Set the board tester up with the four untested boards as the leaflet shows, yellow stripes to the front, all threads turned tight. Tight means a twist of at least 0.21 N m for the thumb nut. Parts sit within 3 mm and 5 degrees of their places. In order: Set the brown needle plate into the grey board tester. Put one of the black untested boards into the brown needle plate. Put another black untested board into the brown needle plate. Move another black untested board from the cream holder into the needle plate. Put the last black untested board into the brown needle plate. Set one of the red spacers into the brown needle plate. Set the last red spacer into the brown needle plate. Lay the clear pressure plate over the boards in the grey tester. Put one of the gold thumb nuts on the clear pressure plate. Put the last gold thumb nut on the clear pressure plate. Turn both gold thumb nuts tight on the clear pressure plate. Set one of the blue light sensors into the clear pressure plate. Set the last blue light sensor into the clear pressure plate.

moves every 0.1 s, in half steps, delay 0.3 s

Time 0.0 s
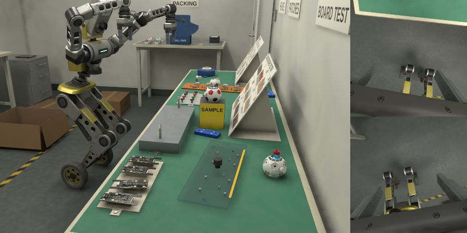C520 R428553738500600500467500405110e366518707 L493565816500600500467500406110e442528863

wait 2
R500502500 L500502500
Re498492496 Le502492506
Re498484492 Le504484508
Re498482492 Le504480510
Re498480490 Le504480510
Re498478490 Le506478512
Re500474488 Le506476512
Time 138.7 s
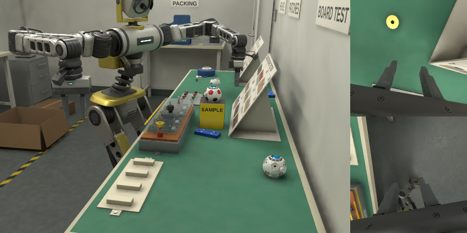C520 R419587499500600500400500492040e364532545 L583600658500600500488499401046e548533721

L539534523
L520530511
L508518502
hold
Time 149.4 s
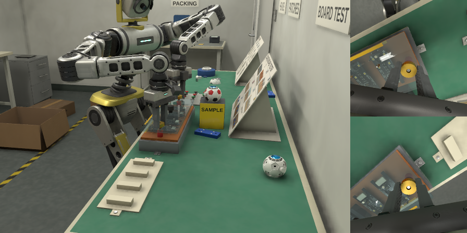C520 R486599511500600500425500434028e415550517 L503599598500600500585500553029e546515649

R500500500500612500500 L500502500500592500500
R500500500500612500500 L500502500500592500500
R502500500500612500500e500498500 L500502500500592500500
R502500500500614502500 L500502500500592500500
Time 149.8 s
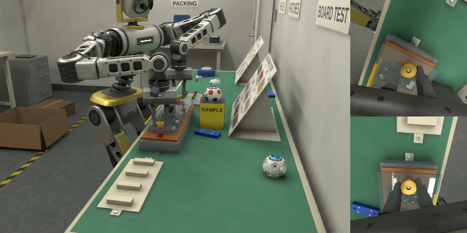C520 R486599511500600500400500502028e415551518 L503599598500600500600500495029e547518649

R502500500500614502500 L500502500500590500500
R502500500500612500500 L500502500500590500500
R502500498498612500500 L500502500500592500500
R502500498498612500500 L500502500500592500500e500506498
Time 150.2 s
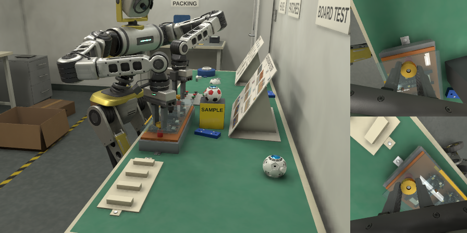C520 R486599511500600500436500577028e415551518 L503599598500600500573500432029e548521649

R502500498498612500500 L500502500500590500500
R500500498500612500504 L500502500500590500500
R500500498500614500500 L500502500500590500500
R500500498498614500500e498498500 L500502500500590500500
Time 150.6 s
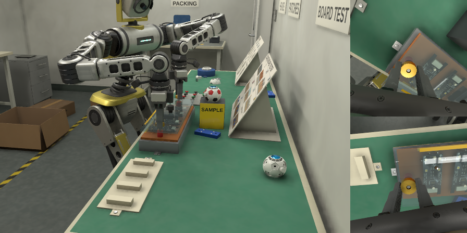C520 R486599512500600500516500599027e415552518 L503599598499600500513500401029e549523650

R500500498498612500500 L500502500500592500500
R500502498500612500500 L500502500500592500500
R500502498500612500500 L500502500500590500500
R500500498500612502500 L500502500500590500500e500502500
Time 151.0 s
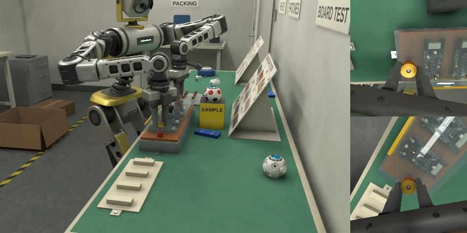C520 R486599512500600500590500543027e415552518 L503599598500600500440500420029e550526650

R500500498500612502500 L500502500500590500500
R500500498500614502500e500500500 L500502500500592500500
R502500498500610502500 L500502500500590500500
R502500498500598502500 L500502500500578500500
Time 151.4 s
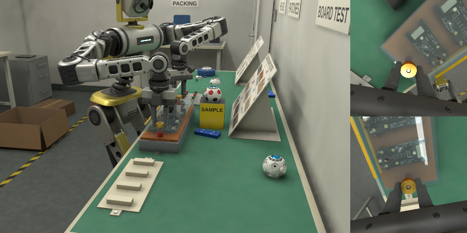C520 R486599512500600500596500471027e415553518 L503599598500600500405500469029e550527650

R502500498500580500500 L500502500500564500500
R502500498500548500500 L500502500500538500500
hold
hold
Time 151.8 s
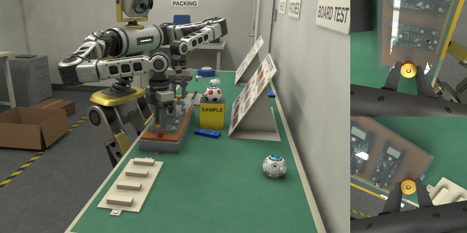C520 R486599512500600500544500410027e415553518 L503599598500600500406500533029e550528650

hold
R500500500500500500500
hold
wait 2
R500500500500500500511 L500502500500500500510
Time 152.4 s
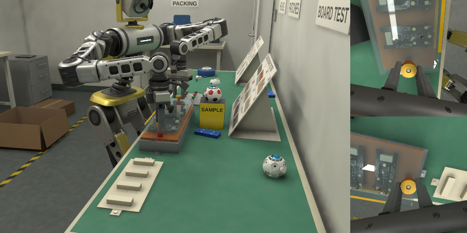C520 R486599512500600500524500403027e415554518 L503599598500600500412500548029e550529650

L500502500500500500509
hold
hold
R500500500500482500500 L500500500500484500500
R502500498500438500500 L500500500500444500500
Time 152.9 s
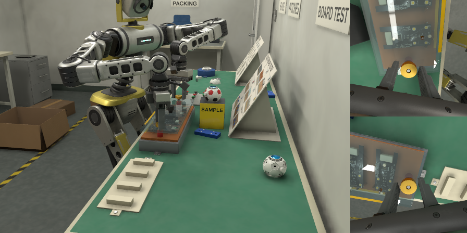C520 R486599512500600500524500403038e415554518 L503599598500600500413500548038e550529650

R502500498500404500500 L500500500500412500500
R500502500500394500500 L502500500500402500500
R500502500500392500500 L500500500500400500500
R500500500500392500500 L500500500498398500500e498490500
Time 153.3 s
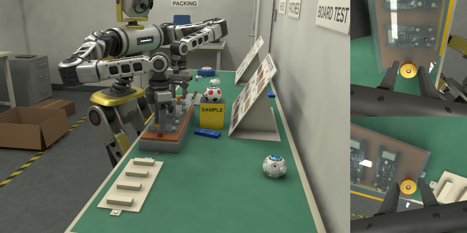C520 R486599511500600500544500410038e415554518 L503599598500600500405500531038e550529650

R500500500500392498500 L500500500500400500500
R500500500500392498500 L500498500500400500500
R500500500500392500500 L500500500500400500500e496490498
R500498500500392500500 L500500500500400500500
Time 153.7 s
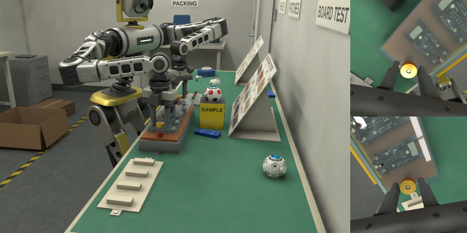C520 R486599511499600500596501471038e415553518 L503599598500600500410500457038e550527650

R500500500500392500500 L500500498500398500500
R500500500500390500500 L500500500500398500500
R500500500500390500500 L500500500500400500500e496484500
R500500500500392500500 L500500500500400500500
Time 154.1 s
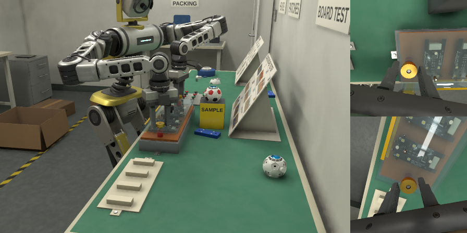C520 R486599511500600500586500550038e415553518 L503599598500600500465500406038e550525650

R500500500500392500500 L500500500500400500500
R500500500500392500500e502488498 L500500500500400500500
R500500500502392500500 L500500500500400500500
R500500500502392500500 L500500500500400500500
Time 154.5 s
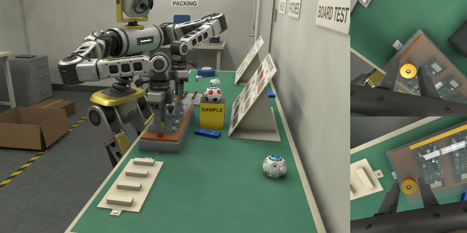C520 R486599511500600500521500598038e415552518 L503599597500600500540500408038e549523649

R500500500500392500500 L500500500500398500500
R500500500500392500500 L500500500500398500500
R500500500500392500500 L500500500500400500500e492484496
R500500500500392500500 L500500500500400500500
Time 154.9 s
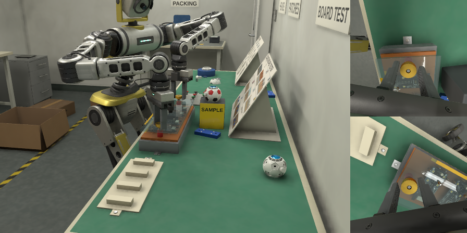C520 R486599511500600500442500582038e415551518 L503599597500600500592500462038e548521649

R500500500500392500500 L500500500500400500500
R500500500500392500500 L500500502500400500500
R500500500502390500500 L500500500500400500500
R500500500502390500500 L500500500500400500500e488478496
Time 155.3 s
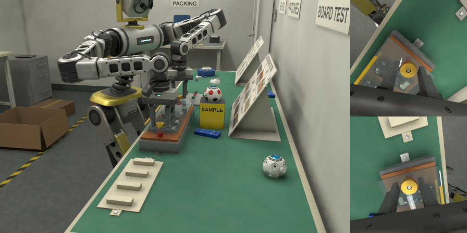C520 R486599511500600500401500513038e415550518 L504599597500600500593500537038e547518649

R500500500500404500500 L500500500500410500500
R500500500500434500500 L500498500500438500500
R500500500500464500483 L500500500500466500483
R500500500500486500500
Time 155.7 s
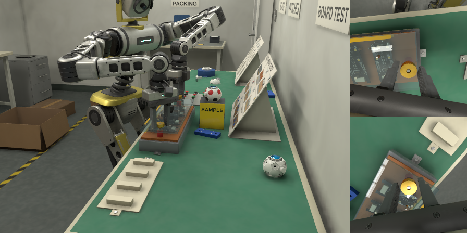C520 R486599511500600500424500435038e415550517 L503599598500600500541500591038e545514648

hold
R500500500500500500500 L500500500500500500500
R500500500500518500500 L500500500500516500500
R500500500500562500493 L500500500500558500493
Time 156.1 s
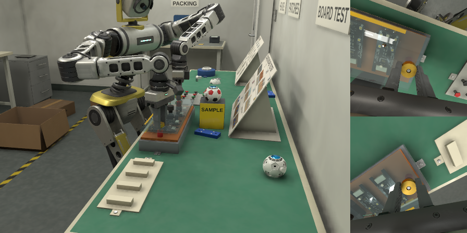C520 R486599511500600500449500414027e415550517 L503599598500600500511500599027e544513648

R500500500500600500504 L500500500500592500504
R500500500500612500500 L500500500500604500500
R500500500500614500500 L500500500500606500500
R500500500500614500500 L500500500500606500500
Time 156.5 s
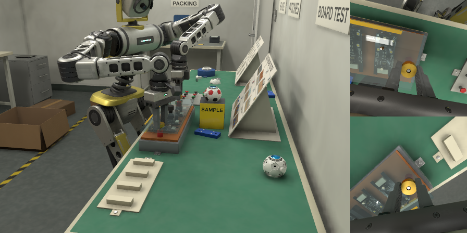C520 R486599511500600500425500434027e415550518 L503599597500600500540500592027e546515648

R500500500500614500500e500496500 L500500500500606500500e504510500
R502500500500614500500 L500500500500606500500
R502500500500614502500 L500500500500608500500
R502500500500614502500 L500500500500608500500
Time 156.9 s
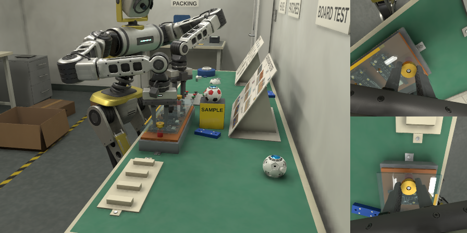C520 R486599511500600500400500504027e415551518 L503599597500600500590500544027e547518649

R502500500500614500500 L500500500500606500500
R504500500498614500500 L502500500500606500500
R504500500498614500500 L502500500500606500500e502506502
R504500498500614500500 L502500500500606500500
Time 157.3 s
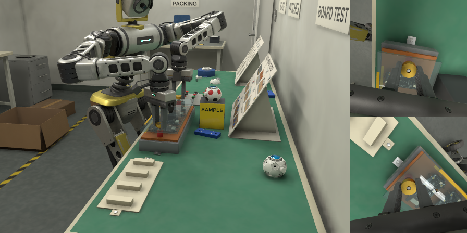C520 R486599511500600500438500579027e415551518 L503599597500600500594500465027e548521649

R504500498498614500500e500500500 L502500500500606500500
R504500498498614500500 L502500500500606500500
R504500498498614500500 L502500500500606500500
R504500496498614500500 L502500500500606500500
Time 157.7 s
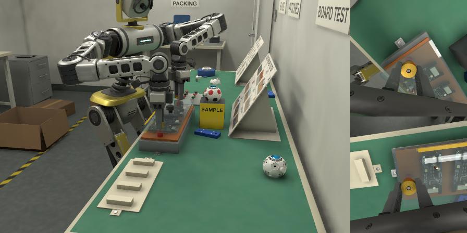C520 R486599512500600501520499598027e415552518 L503599597500600500540500408027e549523649

R502500496498614500500 L502500500500606500500
R502500496498614500500 L502500500500606500500e502502502
R502500496498614502500 L502500500500606500500
R502500496498614502500 L502500498500606500500
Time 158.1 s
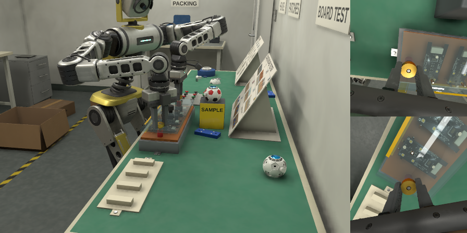C520 R486599512500600501592500538027e415553518 L503600598500600500452500412027e550527650

R502500496498614502500e500500500 L502500498500606500500
R500500496500614502500 L502500498500606500500
R500500496500610500500 L502500498500602500500
R500500496500596502500 L500500498500588500500
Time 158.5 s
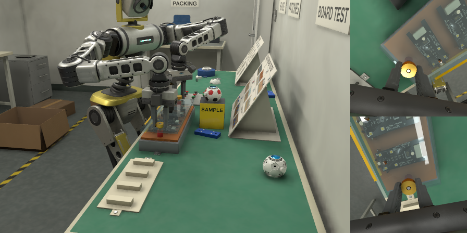C520 R486599512500600500593500464027e415554518 L503600598500600500406500465027e550528650

R500500498500572502500 L500500498500566500500
R500500498500536500500 L500500498500534500500
R500500498500510500500
hold
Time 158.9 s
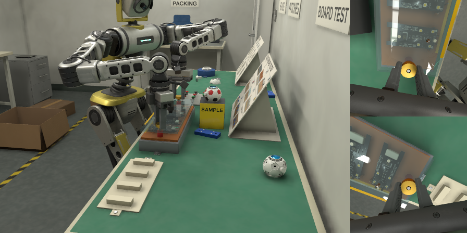C520 R486599512500600500539500408027e415554518 L503600598500600500407500538027e551529650

hold
R500500498500500500511 L500500498500500500511
hold
hold
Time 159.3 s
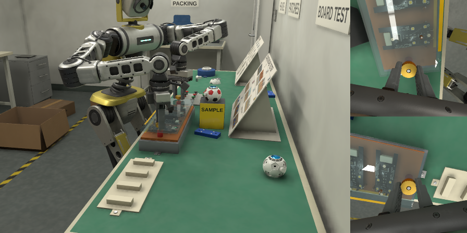C520 R486599512500600500524500403027e415554518 L503600598500600500414500551027e551530650

hold
R498500500500482500500 L500500502500482500500e498492500
R500500500500440500500 L500500502500440500500
R500500500500406500500 L500500500500406500500
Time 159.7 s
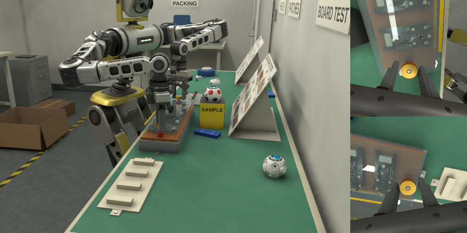C520 R486599511500600500523500403038e415554518 L504600597500600500414500552038e551530650

R500500502500394500500 L500500500500394500500
R500500500500392500500e498490498 L500500500500392500500e498490498
R500500500500392500500 L500500500500392500500
R500500500500392500500 L500500500500392500500
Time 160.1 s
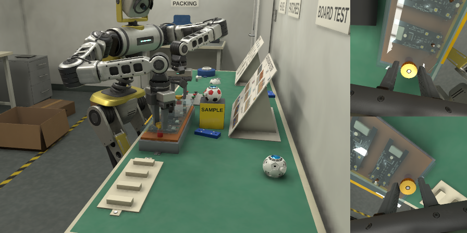C520 R486599511500600500568500426038e415554518 L504600598500600500400500503038e550529650

R500500500500390500500 L500500500500390500500
R500500500500390500500 L500500500500390500500e498488500
R500500500500392500500 L500500500500392500500
R500500500502392500500 L498500500498392500500
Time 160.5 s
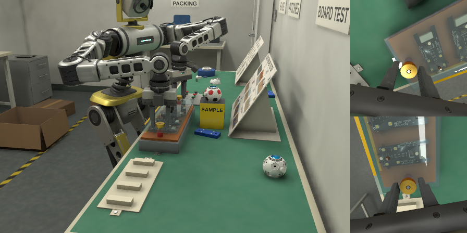C520 R486599511500600500600500500038e415553518 L504600598500600500430500429038e550527650

R500500500502392500500 L500500500498392500500
R500500500500392498500 L500500500500392500500e496490498
R500500500500392498500 L500500500500392500500
R500500500500392500500 L500500500500392500500
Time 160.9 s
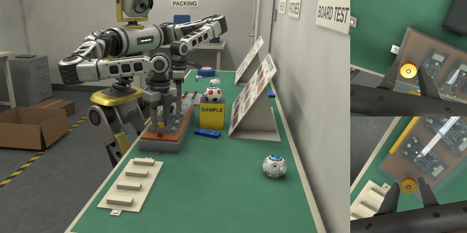C520 R486599511499600500568500574038e415552518 L503600598500600500505500400038e549525649

R500500500500392500500 L500500500500392500500e496484500
R500500500500392500500 L500500500500392500500
R500500500500390500500 L500498500500392500500
R500500500500390500500 L500498500500390500500
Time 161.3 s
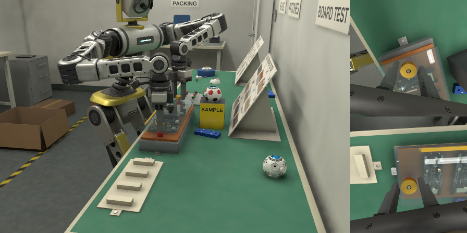C520 R486599511500600500492500600038e415552518 L503600598500600500577500436038e549523649

R500500500500392500500e498490498 L500500500500390500500e494484498
R500500500500392500500 L500502500500392500500
R500500500500392500500 L500500500500392500500
R500500500502392500500 L500500500500392500500
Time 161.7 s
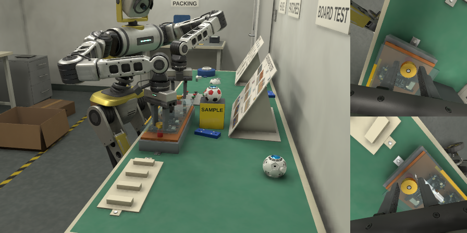C520 R486599511500600500415500552038e415551518 L503600598500600500597500524038e547519649

R500500500502392500500 L500500500500392500500e490476498
R500500500500392500500 L500500500500392500500
R500500500500392500500 L500500500500392500500
R500500500500404500500 L500500500500404500500
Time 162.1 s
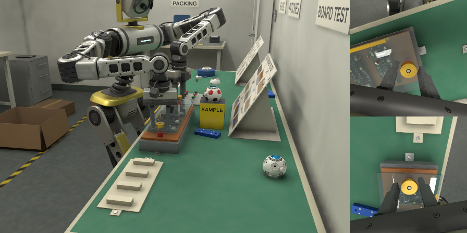C520 R486599511500600500401500483038e415550518 L503600598500600500557500582038e546517648

R500500500500434500500 L500500500500434500500
R500498500500464500483 L500500500500464500483
R500498500500484500500 L500500500500486500500
R500500500 L500500500500496500500
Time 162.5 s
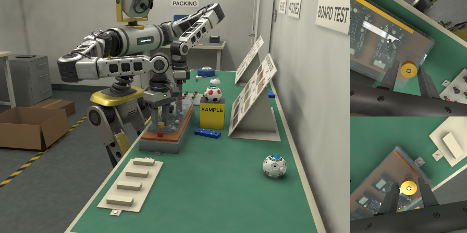C520 R486599511500600500439500421038e415550517 L504600598500600500486500599038e544512648

hold
hold
L500500500500500500493
L500500500500500500504
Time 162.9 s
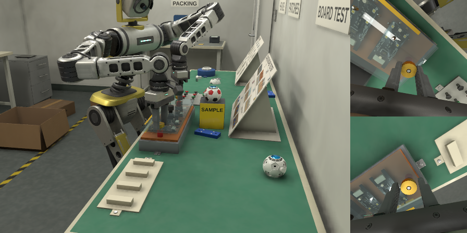C520 R486599511500600500448500414038e415550517 L504600598500600500475500597027e544511648

hold
R500500500500518500493 L500500500500518500500
R500500500500562500504 L500500500500562500500
R500500500500600500500 L500500500500600500500
R500500500500612500500 L500500500500612500500
